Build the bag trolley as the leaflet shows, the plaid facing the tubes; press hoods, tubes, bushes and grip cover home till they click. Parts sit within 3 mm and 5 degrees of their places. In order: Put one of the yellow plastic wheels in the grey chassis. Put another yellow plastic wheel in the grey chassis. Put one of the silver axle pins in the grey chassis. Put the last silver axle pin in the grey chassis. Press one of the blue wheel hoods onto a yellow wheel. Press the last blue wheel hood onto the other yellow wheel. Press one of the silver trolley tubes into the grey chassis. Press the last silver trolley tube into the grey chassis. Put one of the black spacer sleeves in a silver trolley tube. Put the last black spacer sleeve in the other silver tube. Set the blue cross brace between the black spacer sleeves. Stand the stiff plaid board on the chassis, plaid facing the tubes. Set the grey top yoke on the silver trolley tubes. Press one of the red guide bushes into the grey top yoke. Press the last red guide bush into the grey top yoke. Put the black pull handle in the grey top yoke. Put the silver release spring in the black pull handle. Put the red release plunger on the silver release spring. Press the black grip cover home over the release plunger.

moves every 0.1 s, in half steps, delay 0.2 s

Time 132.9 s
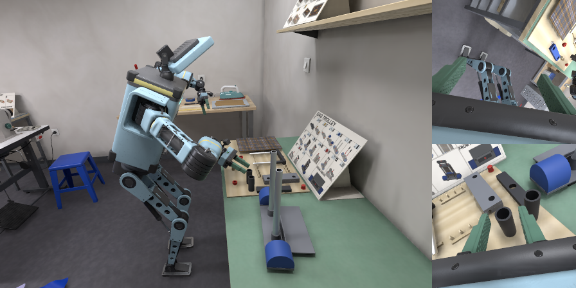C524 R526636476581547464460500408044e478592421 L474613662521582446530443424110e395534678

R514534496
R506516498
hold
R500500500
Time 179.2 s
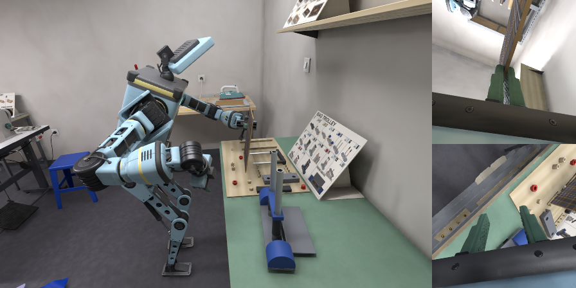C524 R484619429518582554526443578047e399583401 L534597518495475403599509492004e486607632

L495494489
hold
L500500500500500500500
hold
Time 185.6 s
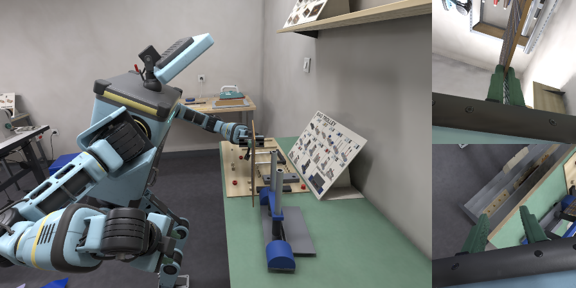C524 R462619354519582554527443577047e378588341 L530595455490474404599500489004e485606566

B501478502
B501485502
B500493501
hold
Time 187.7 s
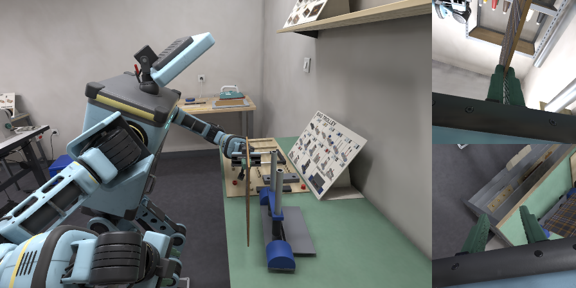C524 R464619343519582554527443578047e380588327 L519595412491474404600500491004e489611534

hold
hold
hold
B500502500
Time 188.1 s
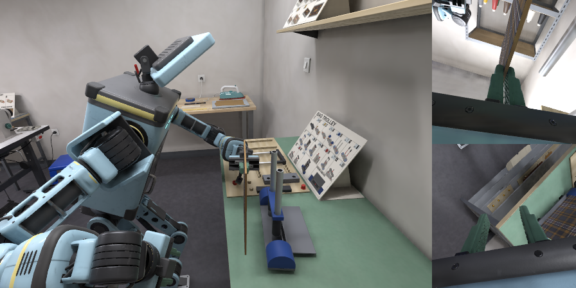C524 R464619343519582554527443578047e380588327 L517595407491475404600500491004e489612530

B501509500
L499498503 B501517500
B501524500
B501528500
B502528500
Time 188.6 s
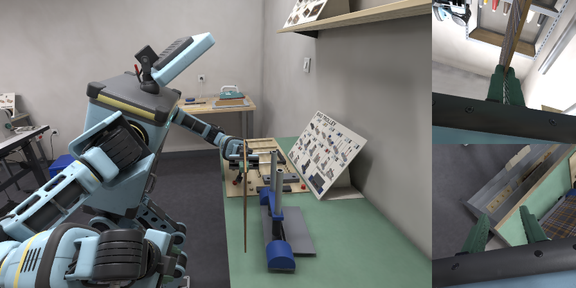C524 R464620346519582554527442577047e380588331 L517595410491475404600500491004e489612534

B502523500
B501516500
B500507500
hold
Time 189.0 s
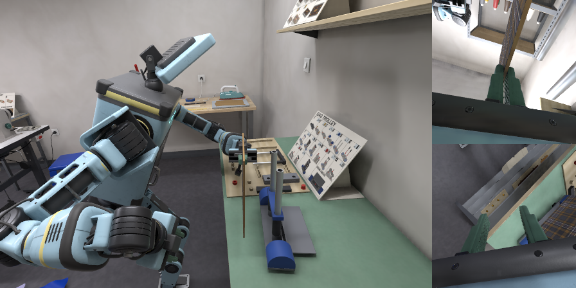C524 R465619358519582554527443578047e381588342 L517595423491474404600500491004e490612546

hold
hold
hold
hold
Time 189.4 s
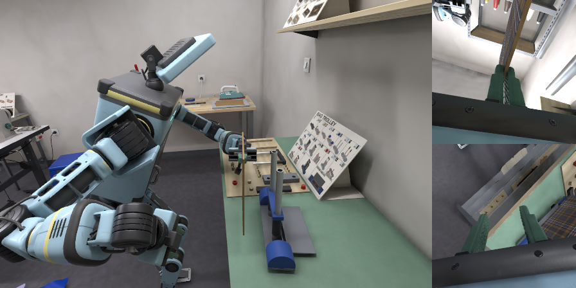C524 R465619359519582554527443577047e381588344 L517595424491475404600500491004e490612547

hold
hold
L503498512
L505498530
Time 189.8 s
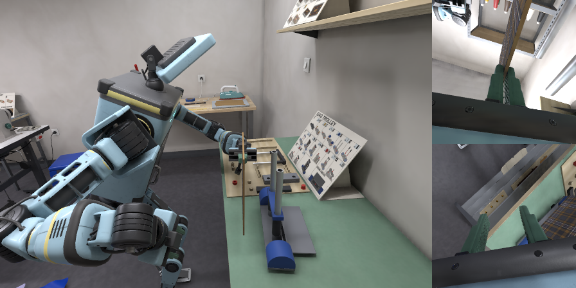C524 R465619360519582554527443577047e381588344 L517595424491475404600500491004e490612547

L509496556
L512492575
L517492594
L519492604
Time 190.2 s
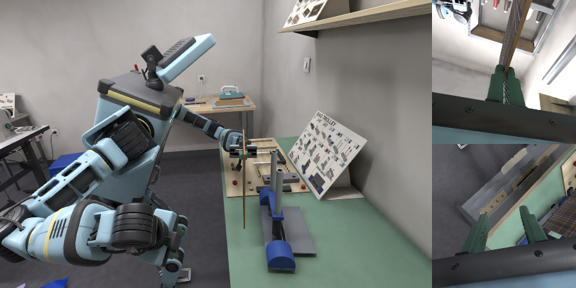C524 R465619360519582554527443577047e381588344 L519595433491475404600500491004e489611553

L520492610
L521490608
L524490605
L532490603
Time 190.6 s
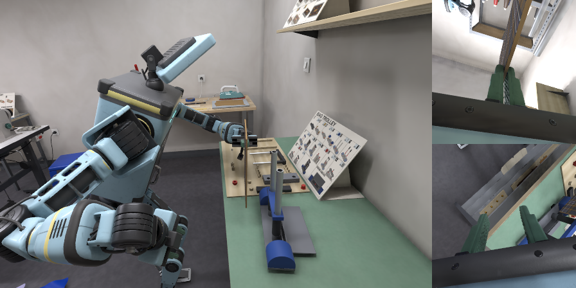C524 R465619360519582554527443577047e381588344 L523593456491475404600500491004e485608571

L554492584
L576494560
L593496531
L600498505
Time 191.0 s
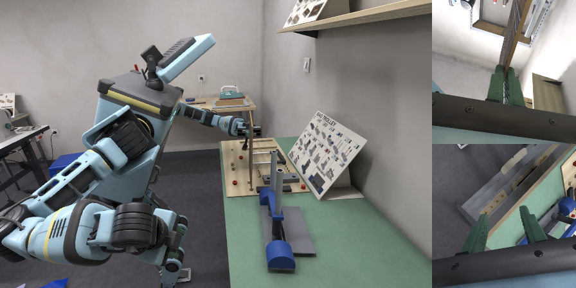C524 R465619360519582554527443577047e381588344 L533591477491475404600500491004e481603582

L601498490
L597498485
L579500478
L557500471500498500500
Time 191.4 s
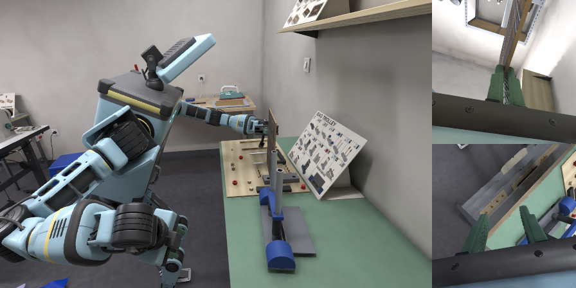C524 R465619360519582554527443578047e381588344 L554591478490474404600500490004e490598571

L525502458
L501502445
L487504420500500500500
L482506400502500499500
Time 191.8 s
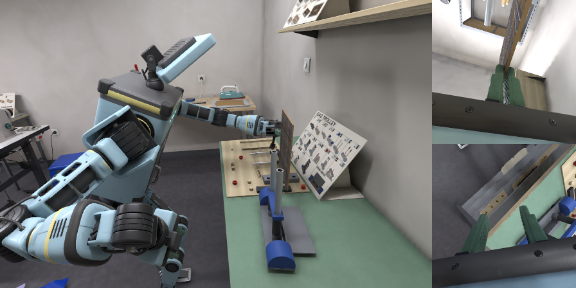C524 R465619360519582554527443578047e381588344 L563591471491475404600500491004e498595556

L479506385
L480506380503500501500
L479506378503500501500
L480506380
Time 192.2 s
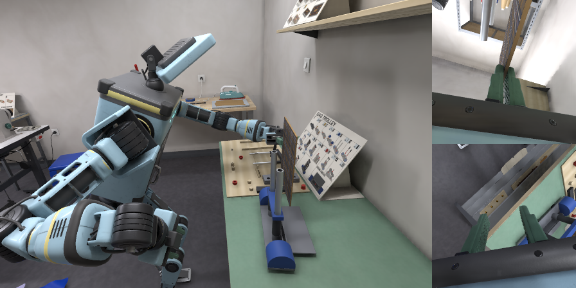C524 R465619360519582554527443578047e381588344 L559593449491476403600500491004e499596545

L484506396502498499500
L486504414
L490502440
L494502461
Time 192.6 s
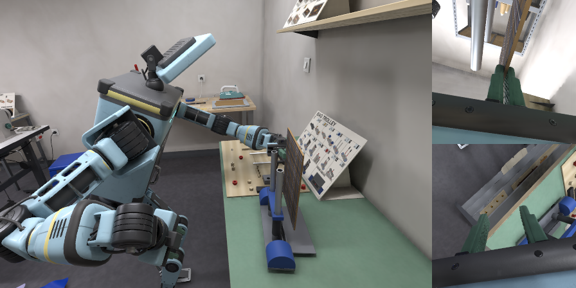C524 R465619360519582554527443578047e381588344 L555594424491478403600500491004e500595526

L498500485500500500500
hold
hold
L500500500
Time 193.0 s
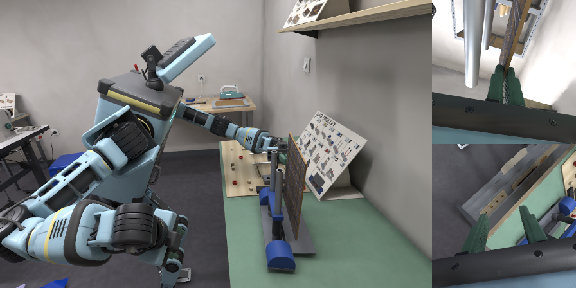C524 R465619360519582554527443578047e381588344 L554594417491478403600500491004e499594517

hold
hold
L500498500
hold
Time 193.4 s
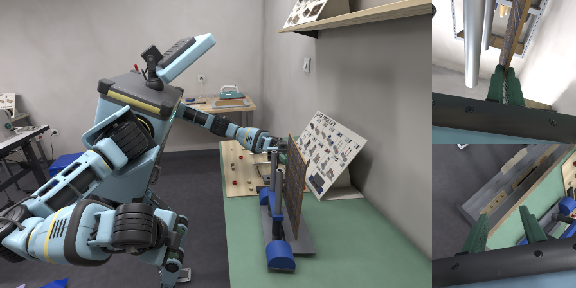C524 R465619360519582554527443577047e381588344 L554595417491478403600500491004e499594517

hold
L501498497
hold
L500498500
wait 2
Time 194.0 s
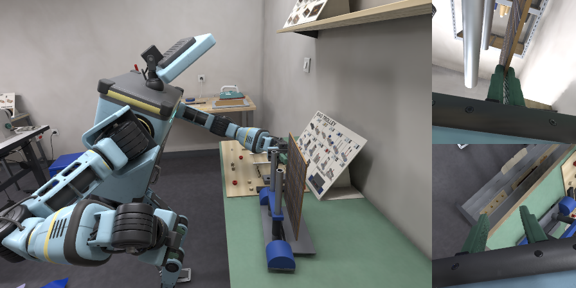C524 R465619360519582554527443577047e381588344 L554594416491478403600500491004e499593516

L495506508
L488514515500500500500
L480522525
L475526532500502500500
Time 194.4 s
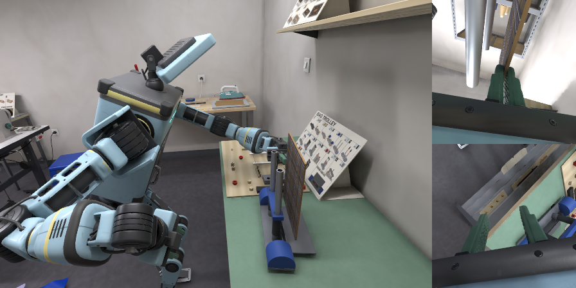C524 R465619360519582554527443577047e381588344 L554595418491479403600500491004e499594517

L478524528
L484518520
L491516508
L497514502
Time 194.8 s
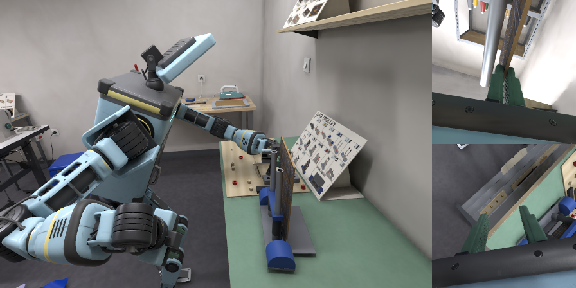C524 R465619360519582554527443577047e381588344 L549600423491479403600500491004e498600527

L500514500
L502514499
L502512499500500500500
L500508500
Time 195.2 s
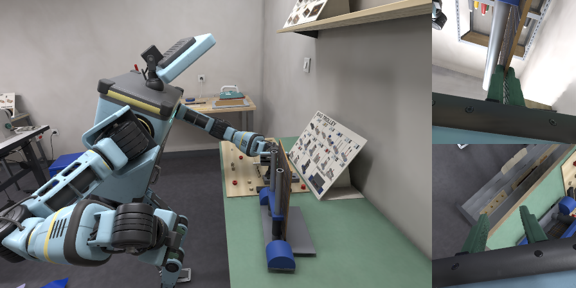C524 R465619360519582554527443577047e381588344 L548604424491479403600499490004e497602528

L500504496
L499502491
L498502489
L499502491
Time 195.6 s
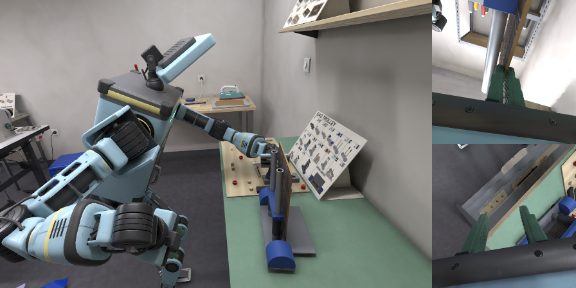C524 R465619360519582554527443578047e381588344 L549605423490479403600500490004e496602527

L498504494
L501506497499500498500
L501510502497500499500
L502514506496500500500
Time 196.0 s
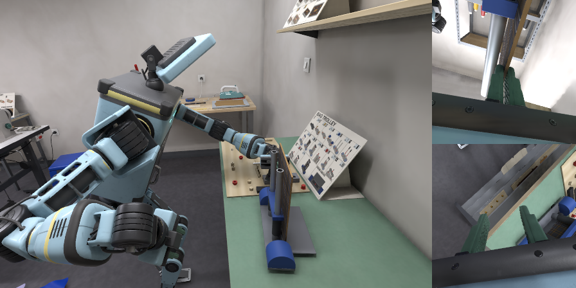C524 R465619360519582554527443578047e381588344 L548606422490480403600499490004e496602525

L501520509493500500500
L501520509
L502516506496500500500
L502510503
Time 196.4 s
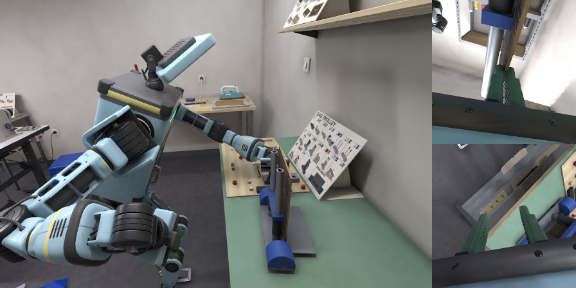C524 R465619360519582554527443577047e381588344 L548610423490477403600499490004e495604523

L501506502
hold
hold
L503502501
L504502500501500502515
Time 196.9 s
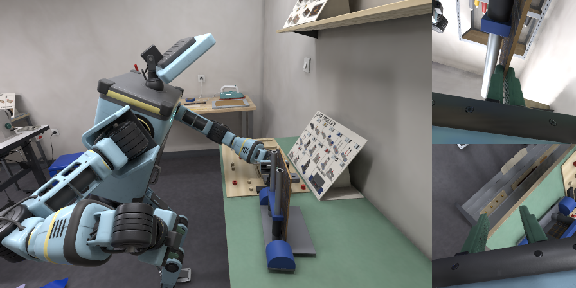C524 R465619360519582554527443578047e381588344 L549612424490475404600499490004e494604521

L504502500501500502508
hold
L500500500
hold
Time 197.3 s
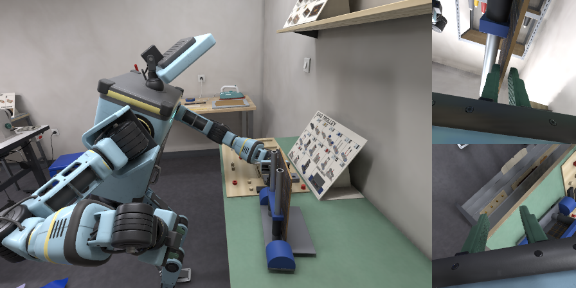C524 R465619360519582554527443577047e381588344 L549612424491475404600501490012e494604521

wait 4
L500502500
hold
hold
hold
L499500510500500500511
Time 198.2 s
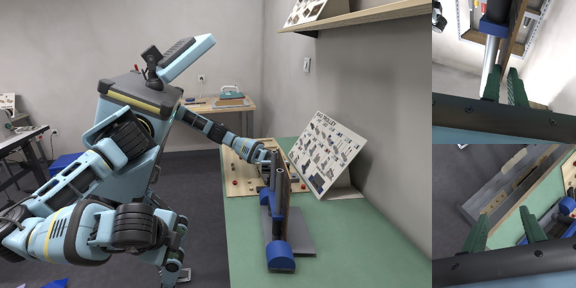C524 R465619360519582554527443577047e381588344 L549612424491476404600500490012e494604520

L500498522
L494496532
L485490533
L469480522
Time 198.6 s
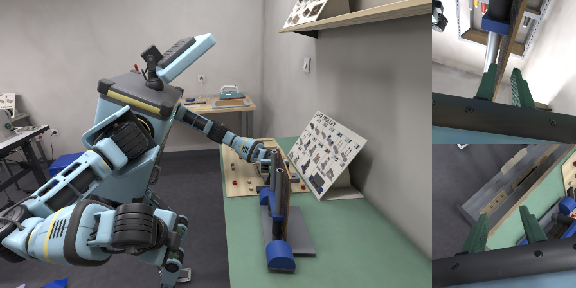C524 R465619360519582554527443577047e381588344 L549612427491476403600500490023e494605523

L455474507
L461478501
L474484500
L486492500
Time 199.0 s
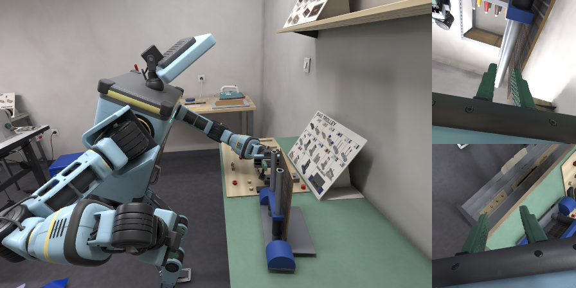C524 R465619360519582554527443577047e381588344 L542608431491476403600500490023e493609536

L496498500
hold
hold
hold
B500502500
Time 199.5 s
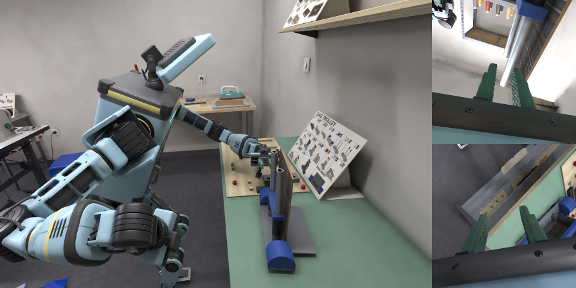C524 R465619360519582554527443577047e381588344 L540606431491476403600500490023e492610540

B500505500
B500509500
B500512500
B500516500
B501519500
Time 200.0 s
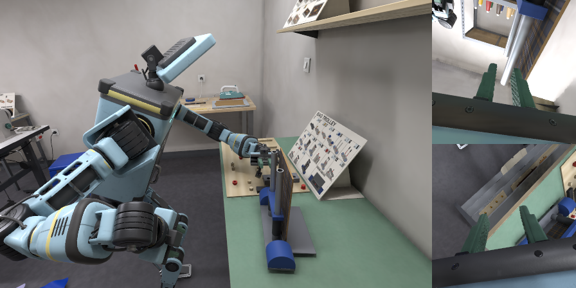C524 R465619361519582554527443577047e381588346 L540606433491476403600500490023e492610542

B501523500
B500526500
B500528500
B501530500
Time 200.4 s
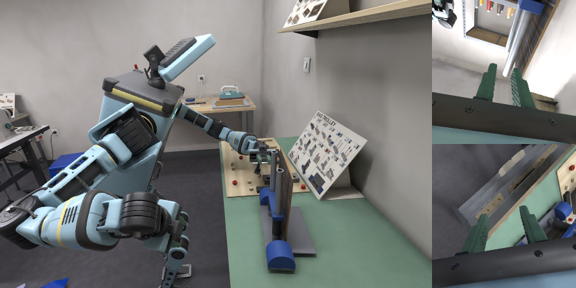C524 R465619370519582554527443577047e381588354 L540606441491476403600500490023e493609550

B501532500
B500535500
B500536500
B501537500
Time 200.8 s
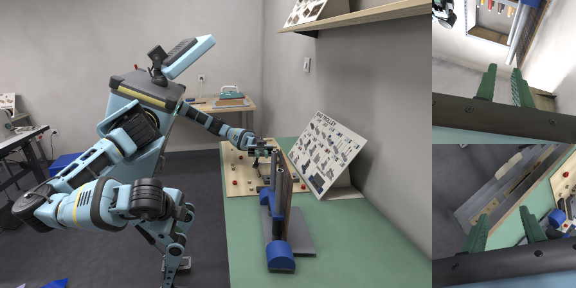C524 R465619383519582554527443577047e381588367 L540606454491476403600500490023e493609563

B501537500
B501538500
B501538500
B500539500
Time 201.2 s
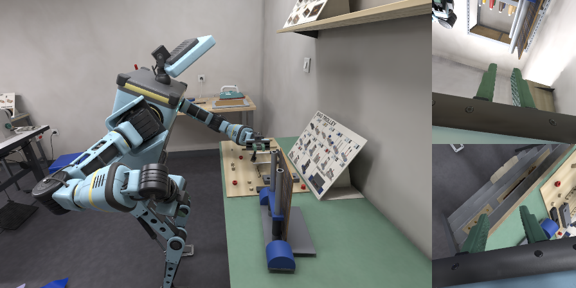C524 R465619399519582554527443577047e381588384 L540606471491476403600500490023e493610579

B500538500
B501537500
B501535500
B500533500
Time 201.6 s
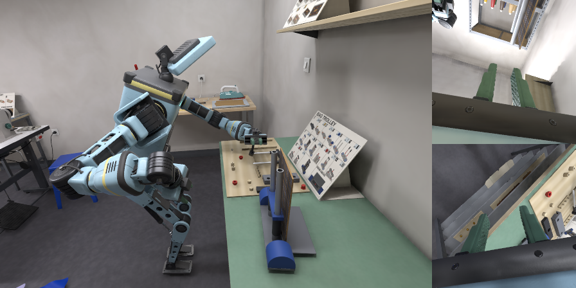C524 R465619416519582554527443578047e381588401 L540606488491476404600500490023e493610596

B500532500
B501530500
B501527500
B500524500
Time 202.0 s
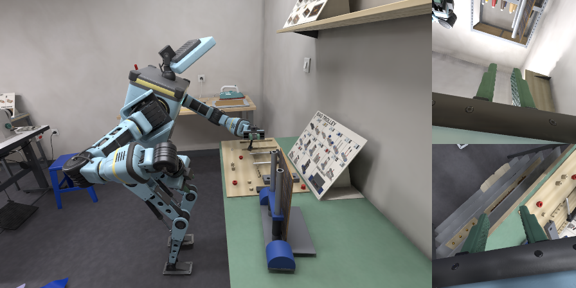C524 R465619431519582554527443577047e381588416 L540606502491476403600500490023e493610611

B500521500
B500518500
B500515500
B501511500
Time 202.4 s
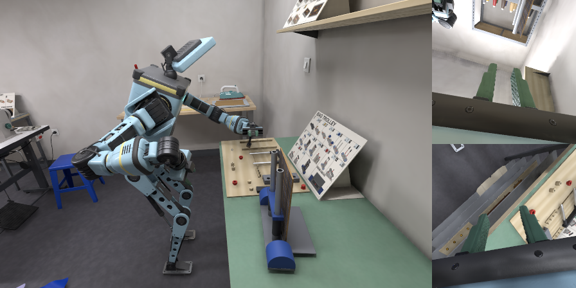C524 R465619442519582554527443578047e381588427 L540606513491476404600500490023e493610622

B501508500
hold
hold
hold
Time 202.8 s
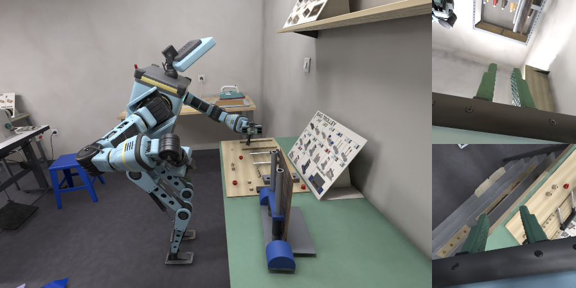C524 R465619448519582554527443578047e381588432 L540606519491476404600500490023e493609628

hold
hold
hold
R509496504499500498500 L495502510502500496500
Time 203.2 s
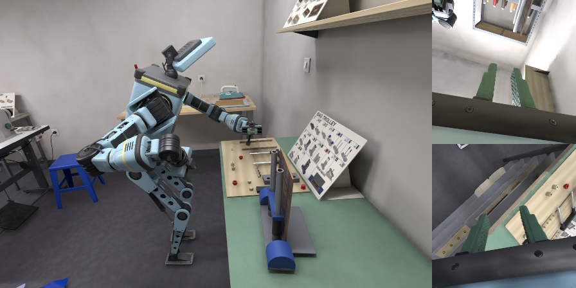C524 R465619447519582554527443577047e381588432 L540606519491476403600500490023e493609628

R523490507496498498500 L489502524506502494500
R542482514492498495500 L480504543508502490500
R558478520488498493500e547488470 L475506561512502485500
R578478526484496489500e563484462 L466510581518504479500
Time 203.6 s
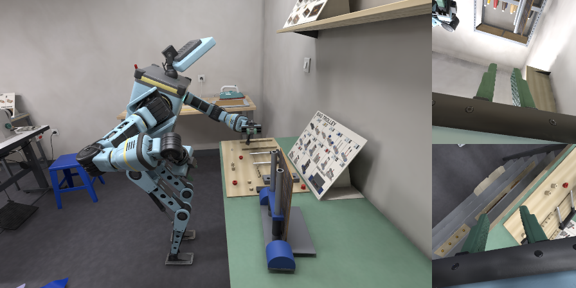C524 R467618448519582553526443578047e383587430 L539606521489478403599498490023e493609631

R596482531480496487518e581470456 L460510594520506475500
R604494536480494487500e591464456 L459510600520506475500
R605508535480494487500e597456462 L459510600522506474500
R606520532480496487500e601446469 L458512602521506473500
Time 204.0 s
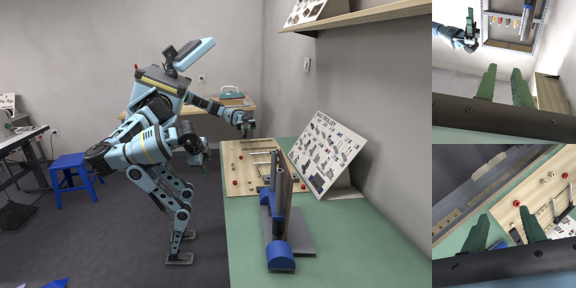C524 R484614454524587544520451585052e397583422 L532608538485492401598485486023e491605651

R603528532480496487500e605442478 L458510602521506473500
R601536533479496485500 L458510602522506474500
R601542533479496485500 L458510602522506474500
R599546532480496487500 L460510601521506473500
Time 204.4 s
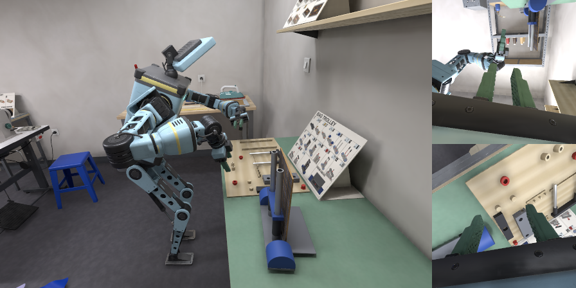C524 R507618461530590532512464592065e419571415 L523610560482511402592468479023e483596672

R599546532480494487500 L460510601521506473500
R599548532481494486500e616478533 L460510601522506474500
R598546530483496487500e608496540 L460508601522506474500
R596544531483496487500 L461508603522506474500
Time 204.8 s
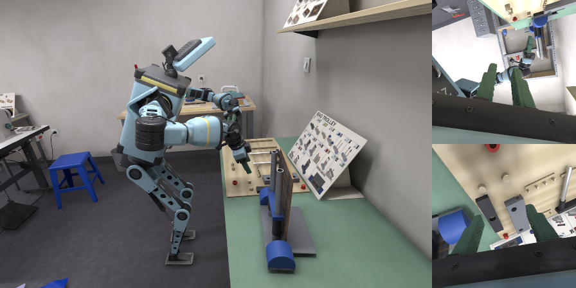C524 R529628468538591519505478597065e446559417 L514612583483530406584454470023e470586689

R597538533481496486500 L462508605521506473500
R584534527483496487500 L463512602522506474500
R571522521485498491500 L464510604522504474500
R549514514488498493500 L463510602522504474500
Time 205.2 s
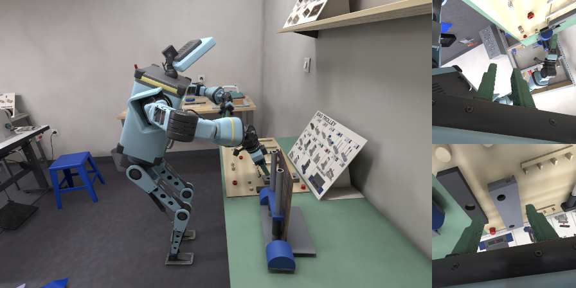C524 R550637475545589508500491600065e469559427 L506614606487548413572444459023e453576701

R530508507 L463508602522506474500
R513506501498500497500 L463508602522506474500
R504502500 L464508604520506475500
L465508605521504473500
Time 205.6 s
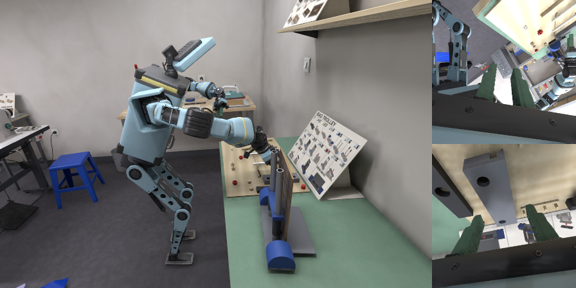C524 R561641478549587502498499600065e480560434 L497616629495563423559439447023e433566707

L466508602521504473500e414462491
L466508602522504474500e418470486
L467508601522504474500
L470506588519504478500
